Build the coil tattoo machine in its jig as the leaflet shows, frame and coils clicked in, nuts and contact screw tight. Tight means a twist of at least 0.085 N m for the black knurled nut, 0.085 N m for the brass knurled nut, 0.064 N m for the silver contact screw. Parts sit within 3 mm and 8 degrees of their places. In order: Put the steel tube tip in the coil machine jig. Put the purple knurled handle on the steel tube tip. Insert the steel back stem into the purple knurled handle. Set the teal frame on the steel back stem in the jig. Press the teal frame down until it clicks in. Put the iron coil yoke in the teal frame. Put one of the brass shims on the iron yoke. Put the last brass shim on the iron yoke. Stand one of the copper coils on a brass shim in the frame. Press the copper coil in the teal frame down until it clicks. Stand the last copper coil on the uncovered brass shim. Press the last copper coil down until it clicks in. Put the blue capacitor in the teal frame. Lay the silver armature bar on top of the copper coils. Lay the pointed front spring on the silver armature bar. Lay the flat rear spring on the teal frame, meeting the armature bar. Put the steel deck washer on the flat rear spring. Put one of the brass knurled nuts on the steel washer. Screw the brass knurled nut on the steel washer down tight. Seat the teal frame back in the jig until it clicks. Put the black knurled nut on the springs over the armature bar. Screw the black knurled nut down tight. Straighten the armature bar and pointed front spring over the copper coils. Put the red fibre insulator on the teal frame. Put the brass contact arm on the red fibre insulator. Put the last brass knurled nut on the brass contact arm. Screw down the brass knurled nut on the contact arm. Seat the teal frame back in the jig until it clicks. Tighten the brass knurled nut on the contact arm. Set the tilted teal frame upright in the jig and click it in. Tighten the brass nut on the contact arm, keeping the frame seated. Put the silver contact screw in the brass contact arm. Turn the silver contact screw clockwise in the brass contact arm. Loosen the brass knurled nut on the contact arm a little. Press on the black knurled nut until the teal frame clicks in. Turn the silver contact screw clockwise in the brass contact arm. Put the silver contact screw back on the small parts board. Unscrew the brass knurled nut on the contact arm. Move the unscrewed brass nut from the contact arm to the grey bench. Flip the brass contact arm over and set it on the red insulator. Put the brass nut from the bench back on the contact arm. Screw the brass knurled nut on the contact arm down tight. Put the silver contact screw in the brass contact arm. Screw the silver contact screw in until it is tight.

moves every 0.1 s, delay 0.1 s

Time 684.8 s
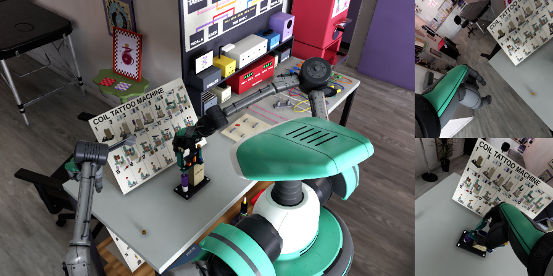C541 R476720486487598483425501567023t515521624i515575625m506543574r490540565l479539559e580650503 L421687423500600498561499421017t515475624i515431626m507456574r490460566l479461559e442676329

Rm500500502
Rt499495501r500500502l500500502
Ri499500500
Rt500497500i499503500
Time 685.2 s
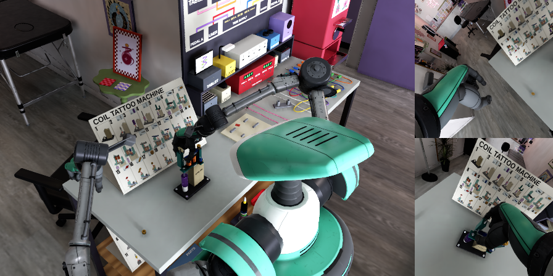C541 R476720486487598483425501567026t515519625i515575625m506543574r490540566l478539560e580650503 L421687423500600499561499421017t515475624i515431626m507456574r490460566l479461559e442676329

Rt500493500i499508500
Ri500508500
Ri500504500
hold
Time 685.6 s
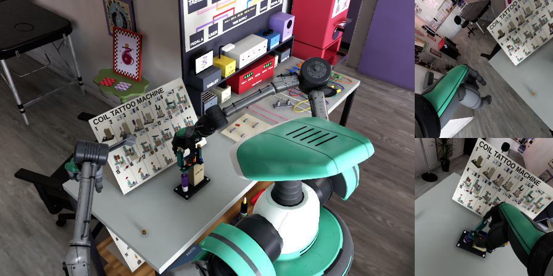C541 R476720486487598483425501567036t515512625i514583625m506543574r490540566l479539560e580650503 L421687423500600499561499421017t515475624i515431626m507456574r490460566l479461559e442676329

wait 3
R500490500
R500480500
R500472501
R503472505501500500500
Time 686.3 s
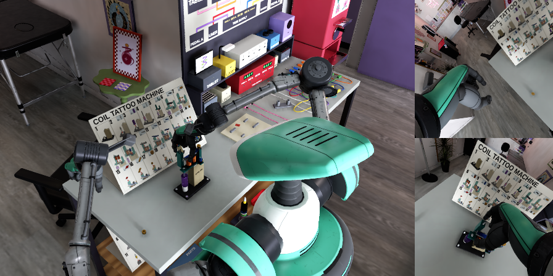C541 R476717486486598483425501567036t515512625i514582625m506544574r490540566l479539560e581649502 L421687423500600498561499421017t515475624i515431626m507456574r490460566l479461559e442676329

R511480517502500499500
R519490530504500497500
R525499539504500496500
R526501540504500496500e526516506
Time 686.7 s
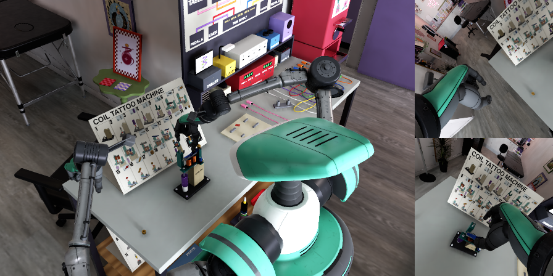C541 R481708495489598487426500567036t515512625i514582625m506544574r490540566l479539560e590650502 L421687423500600499561499421017t515475624i515431626m507456574r490460566l479461559e442676329

R522502534504500497500
R517501525503500497500
R509501513
hold
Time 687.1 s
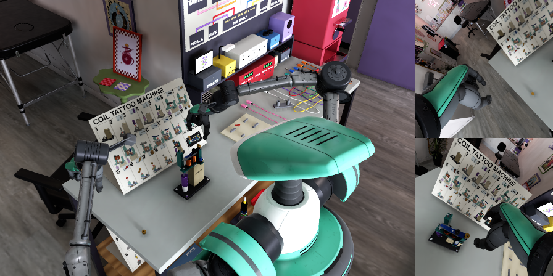C541 R490709508493599491426501567036t515512625i514582625m506544574r490540566l479539560e597654504 L421687423500600499561499421017t515475624i515431626m507456574r490460566l479461559e442676329

R500500500
hold
hold
R495498492500500501500t500502500i500499500
R489497483499500502500t500507499i501494500m500500499r500500499l500500499
